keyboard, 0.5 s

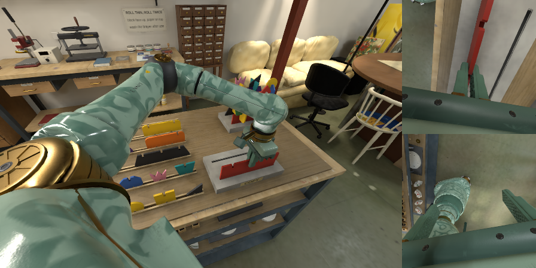R 413 228 -88, 0 100 0, 69 0 -72, 110. L 172 424 341, -3 100 0, -30 -1 95, 6. Base. Head 46 41. Camera 521, 0 66 76, 100 0 0

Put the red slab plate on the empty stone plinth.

L> d1 f8 w2 x6
